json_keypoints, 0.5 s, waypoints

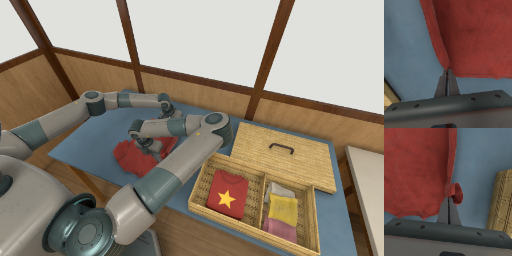R 481 -119 869, 14 -14 -98, -1 -99 14, 3. L 767 -106 824, 21 -22 -95, 3 98 -22, 4. Base. Camera 64 -476 1658, 64 26 -72, 38 -93 1
{"right": {"points": [464.1, -102.9, 987.1, 481.1, -108.2, 867.9, 480.8, -130.5, 871.0]}, "left": {"points": [742.4, -79.6, 938.4, 767.6, -94.4, 821.4, 766.9, -117.8, 826.6]}, "base": [0.0, 0.0, 0.000]}

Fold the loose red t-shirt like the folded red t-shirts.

{"right": {"points": [465.3, -28.9, 979.4, 481.4, -47.0, 861.2, 480.9, -71.6, 867.6]}, "left": {"points": [743.6, -37.3, 930.0, 767.8, -72.9, 817.3, 766.7, -96.1, 827.2]}}
